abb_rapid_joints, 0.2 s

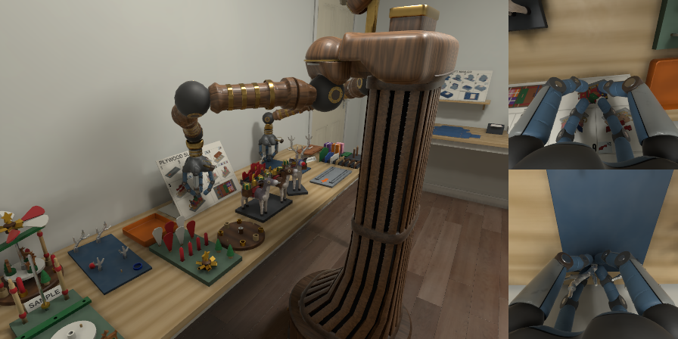R joints 46 76 -106 67 83 -70 -20, 782 -400 30, 0 0 -100, 71 70 0, 12, tips 0 -15 179, 17 0 179, 0 17 179, -15 0 179. L joints 59 93 -117 105 86 -63 -4, 628 373 112, -1 0 -100, -65 76 0, 34, tips 0 27 178, 27 0 179, 0 -26 178, -26 0 179. Torso joints 386. Base. Camera -379 1232 711, 58 -73 -35, -79 -61 -2
T_ROB_R: MoveAbsJ [45.9,75.9,-106.1,67.0,82.6,-69.7,-20.2], vmax, fine, tool0;
T_ROB_R: g_MoveTo 12.0;
T_ROB_R: Set_thumb [0.0,-14.6,179.3];
T_ROB_R: Set_index [17.4,-0.1,179.0];
T_ROB_R: Set_middle [0.0,17.0,178.9];
T_ROB_R: Set_ring [-14.9,0.2,178.7];
T_ROB_L: MoveAbsJ [59.5,92.8,-117.0,104.9,85.8,-63.3,-4.1], vmax, fine, tool0;
T_ROB_L: g_MoveTo 33.6;
T_ROB_L: Set_thumb [0.0,26.9,178.3];
T_ROB_L: Set_index [26.8,0.2,178.7];
T_ROB_L: Set_middle [-0.1,-26.4,178.4];
T_ROB_L: Set_ring [-26.2,0.3,178.6];
Set_torso [385.5];
Set_base [0.0,0.0,0.0];

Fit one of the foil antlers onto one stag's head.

T_ROB_R: MoveAbsJ [45.9,75.9,-106.0,67.1,82.6,-69.7,-20.2], vmax, fine, tool0;
T_ROB_R: g_MoveTo 0.0;
T_ROB_R: Set_thumb [0.0,-9.3,176.6];
T_ROB_R: Set_index [10.2,-0.1,175.3];
T_ROB_R: Set_middle [0.2,9.6,175.2];
T_ROB_R: Set_ring [-9.3,0.2,175.5];
T_ROB_L: g_MoveTo 34.1;
T_ROB_L: Set_thumb [0.0,27.0,178.3];
T_ROB_L: Set_index [27.1,0.2,178.4];
T_ROB_L: Set_middle [-0.1,-26.8,178.5];
T_ROB_L: Set_ring [-26.5,0.3,178.7];
Set_base [0.0,0.1,0.0];
